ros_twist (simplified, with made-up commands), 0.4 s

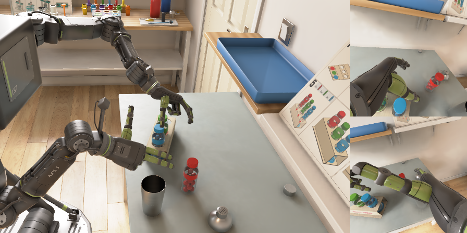R 483 -103 955, 20 67 -72, 96 -29 0, 96, tips 123 4 33, 26 143 97, 4 153 102, -10 38 59, -27 36 54. L 578 91 942, 28 -65 -71, -92 -40 0, 90, tips 15 6 125, 24 -99 125, 6 -99 125, -10 -40 66, -21 -39 60. Base. Camera 578 -835 1610, -1 82 -57, 99 7 9

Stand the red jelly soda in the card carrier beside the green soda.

right_twist: {linear: {x: 0.000, y: -0.001, z: 0.000}, angular: {x: 0.00, y: 0.00, z: 0.00}}
right_gripper: {position: 0.096}
right_thumb: {thumb_x: 0.000, thumb_y: 0.000, thumb_z: 0.000}
right_index: {index_x: 0.000, index_y: 0.000, index_z: 0.000}
right_middle: {middle_x: 0.000, middle_y: 0.000, middle_z: 0.000}
right_ring: {ring_x: 0.000, ring_y: 0.000, ring_z: 0.000}
right_little: {little_x: 0.000, little_y: 0.000, little_z: 0.000}
left_twist: {linear: {x: 0.102, y: -0.161, z: -0.037}, angular: {x: 0.00, y: -0.01, z: -0.26}}
left_gripper: {position: 0.090}
left_thumb: {thumb_x: 0.000, thumb_y: 0.000, thumb_z: 0.000}
left_index: {index_x: 0.000, index_y: 0.000, index_z: 0.000}
left_middle: {middle_x: 0.000, middle_y: 0.000, middle_z: 0.000}
left_ring: {ring_x: 0.000, ring_y: 0.000, ring_z: 0.000}
left_little: {little_x: 0.000, little_y: 0.000, little_z: 0.000}
cmd_vel: {linear: {x: 0.000, y: 0.000}, angular: {z: 0.000}}
